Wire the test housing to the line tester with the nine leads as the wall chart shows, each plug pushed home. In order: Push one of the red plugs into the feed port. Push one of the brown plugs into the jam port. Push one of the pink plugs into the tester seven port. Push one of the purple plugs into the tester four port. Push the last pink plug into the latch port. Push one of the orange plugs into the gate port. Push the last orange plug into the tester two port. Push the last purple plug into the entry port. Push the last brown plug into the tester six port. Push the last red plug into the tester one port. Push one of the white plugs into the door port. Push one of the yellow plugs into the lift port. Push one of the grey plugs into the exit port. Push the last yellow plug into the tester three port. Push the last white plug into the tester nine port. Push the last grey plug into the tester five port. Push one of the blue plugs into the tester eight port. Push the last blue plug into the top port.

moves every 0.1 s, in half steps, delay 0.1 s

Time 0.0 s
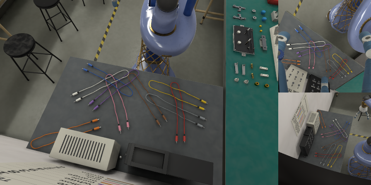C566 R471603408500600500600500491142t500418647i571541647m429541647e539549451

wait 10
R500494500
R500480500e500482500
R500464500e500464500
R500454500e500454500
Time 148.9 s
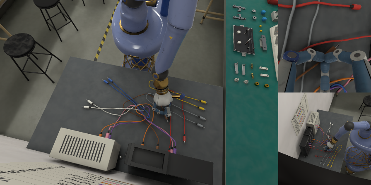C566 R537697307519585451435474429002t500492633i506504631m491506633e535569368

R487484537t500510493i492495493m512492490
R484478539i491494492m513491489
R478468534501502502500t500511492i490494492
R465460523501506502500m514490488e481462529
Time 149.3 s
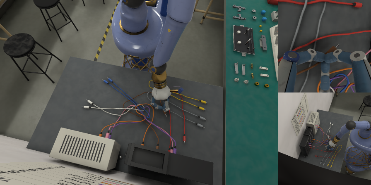C566 R534692315519585450434474429001t500493633i506504631m492507633e533562373

R447458509500510500500t500512491i489493491m515490487
R430458496497516500500i488492490m516489486
R415460485497520500500
R407460481500522500500t500511492i490493492m514490488
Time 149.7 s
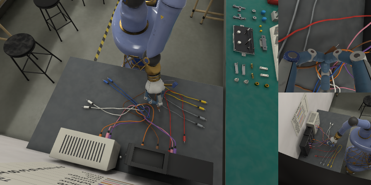C566 R521683316515584448428473436001t500493633i506504631m492507634e524555376

R401460480500522500500
R400460479498522501500e445476510
R400462479498524501500e449480512
R402462477498524501500e445480513
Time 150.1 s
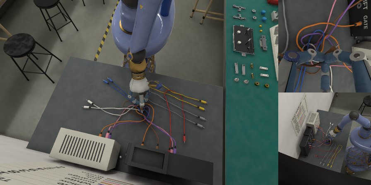C566 R503676313507584446420473447001t500493633i506504631m492507634e514550378

R402462477497524500500e445482513
R399460477497524500500e445484513
R400460479498522501500e445486516
R403462479498522501500e446490514
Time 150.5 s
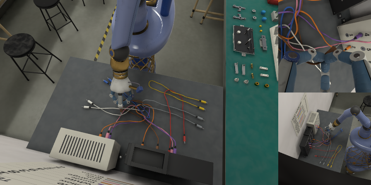C566 R481668308497583444411472463001t500493633i506504631m492507634e502546381

R406466477498522501500e445494513
R412474475498520501500e445500506
R420484472498518501500e450508497
R432500468499516498500e461516481
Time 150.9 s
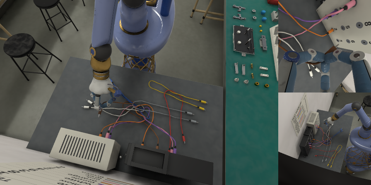C566 R458660303487582444407471479001t500493633i506504631m492507634e487546383

R455524461500510500500
R471540460498504501500t500513490i488492490m516489486
R483548460t500514489i487491488m517488484
R490544465t500515488i485490486m519487482
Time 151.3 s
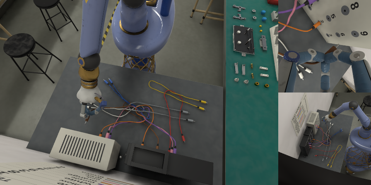C566 R449665296484582445405471485001t500493633i506504631m492506634e484551375

R493536473
R495524484
Ri486491487
Rt500512491i490493491m514490487
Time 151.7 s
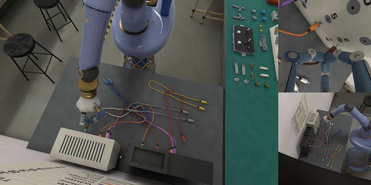C566 R447673291484582445405471485000t500493633i505504631m492506634e485558367

R500500500
hold
R499502498502498499500
R495506494503490498500
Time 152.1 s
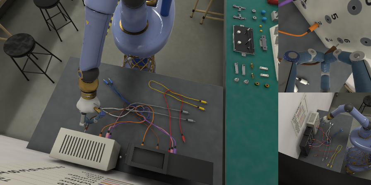C566 R447674290484582445406471485000t500493634i505504631m492506634e484558366

R493506490504486499500
R495504489t500513490i488492489m516489485
R499500491500496500500t500512491i490493491m514490487e493504498
R500500493
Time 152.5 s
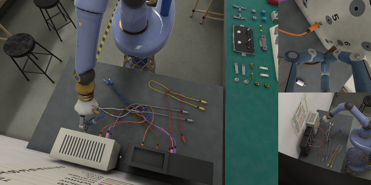C566 R446675288487583446407471478000t500493634i505504631m492506634e478559367

R499498491
R497498492
R498500494
Rt500513490i488492489m516489485
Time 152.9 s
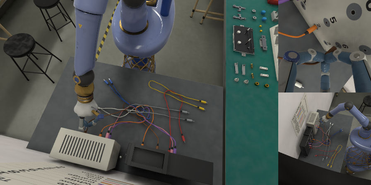C566 R445675287488583445407471478000t500493633i505504631m492506634e477560367

Rt500514489i487491488m517488483
Rt500516487i485490486m519487481
hold
R500500497497500500500
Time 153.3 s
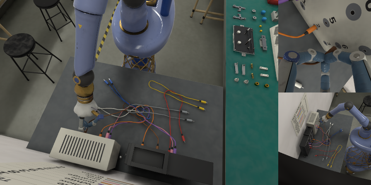C566 R445675287488583445407471478000t500493633i505504631m492506634e477560366

R502500496490500500500e502502499
R500502497484500502500e512504493
R496502498482500506500t500515488i486491487m519488482
R496500498478500507500m518488483
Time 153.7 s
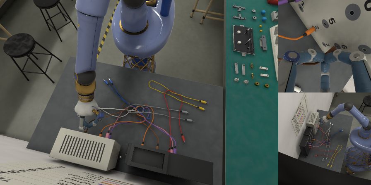C566 R446675286487578439407469480000t500493633i505504631m492506634e478561366

R496498495470502507500i485490486m519487481
R494496492478502507500
R493496488
R494498482496500501500
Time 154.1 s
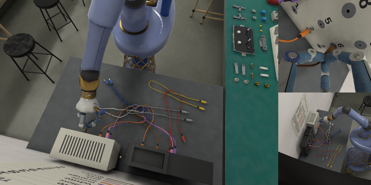C566 R445675286484568428408463485000t500493633i505504631m492506634e487564361

R496500478
R496500478t500516488m519488482
R497500485500500500500
hold
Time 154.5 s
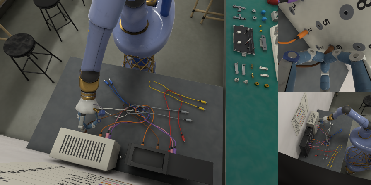C566 R445675284484567428408463486000t500492633i505504631m492506634e487565360

hold
R497500490t500515489i486491487m518488483
R497500492t500507493i494496493m510493489
R498500494t500493499i507503499m497501496
R499498496t500487500i514507502m490505499
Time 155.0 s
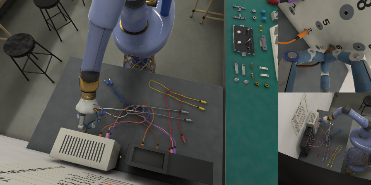C566 R445675284484567427408462486000t500492633i505503631m492506634e487565360

R500496500t500486501m488506501
R500494507
R504490512t500497500i504503501m496502501
R505486516
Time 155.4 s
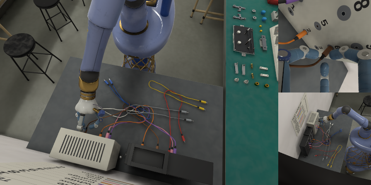C566 R445673285484567427408462486028t500477633i518510632m481511633e487563361

R505478524
R506470532t500505500i497498500m503499500
R509458540t500506500i496497500m505498500e511460539
R515452544i496497500m505497500e514454549
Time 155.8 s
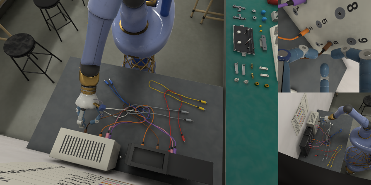C566 R446669289484567427408463486027t500479633i519511633m481511633e488559365

R527452540503498500500t500500499i499500499m501499499e514454554
R541458532503494500500t500503498i495497497m505497497e517458554
R560468521504492499500t500501500i498499500m502499500e521466546
R578478508506490498500t500502499i496497498m505497498e525474538
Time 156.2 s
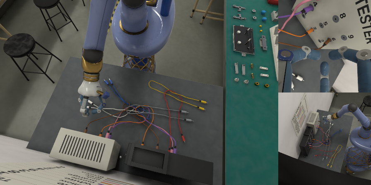C566 R452659298485567427409462484018t500483632i515509632m485509632e491549376

R595492495509488499500t500507496i491495494m510494494e533484525
R611502486509486499500t500501499i498499499m502499499
R619506480509486499500t500499502i503502503m497502503
R620508482510486500500
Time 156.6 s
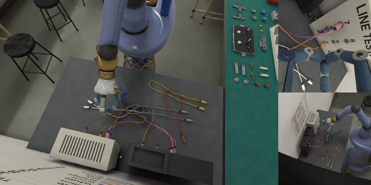C566 R475657297493571430410465473005t500487630i508505629m492505629e501546382

R622510480510484500500
R622510480509484499500
R619508480509484499500
R622508480510484500500m499500500
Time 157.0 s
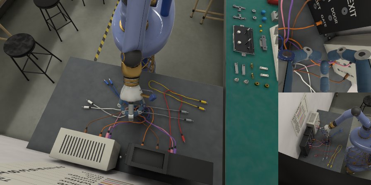C566 R498659293499576435413467463014t500485633i513507633m487507633e507547381

R622508480510484500500
R622508480510484500500
R620510482510486500500
R617512481507486500500
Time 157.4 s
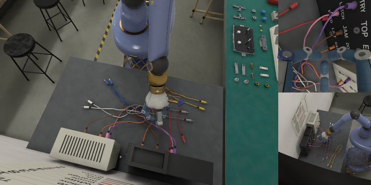C566 R524661288506580441419470450014t500485633i513508633m487507633e515550379

R607518481507486500500
R593526484506488501500
R573538489506490501500
R559550492504492499500
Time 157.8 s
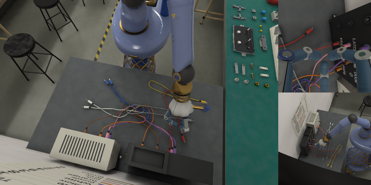C566 R547665284510584447424472441015t500485633i513508633m487507633e522557373

R532564494
R509574499
R498580501
R498578501
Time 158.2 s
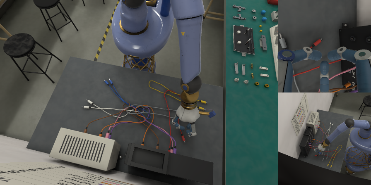C566 R556679283512585449426474438015t500485633i513508633m487507633e529566367

R497566500
R498552501
R498528501
R498508501
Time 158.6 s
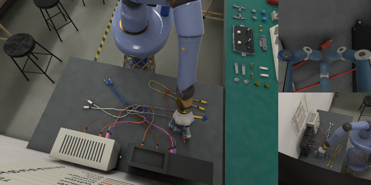C566 R556694283513585449426474438015t500485633i513508633m487507633e535576362

hold
hold
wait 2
R502502499
R504504495
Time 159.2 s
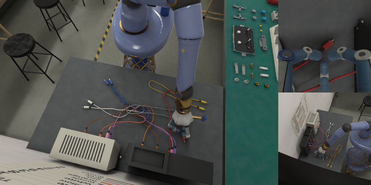C566 R556695283513585449426473438015t500485633i513508633m487507633e535576362

R505506494
R505508494497498500500
R505508494
R504508495
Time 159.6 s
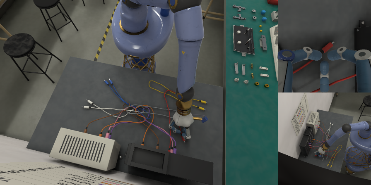C566 R557696282513585448426473438015t500485633i513508633m487507633e536578361

R504508495
R504508495
R504510495
R503510498
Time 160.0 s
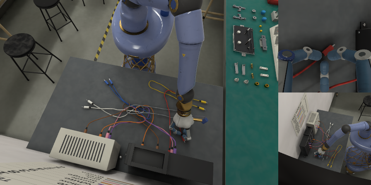C566 R557698280513584448427473438015t500485633i513508633m487507633e536580360

R500510500
R500510500
R500510500
R500500500
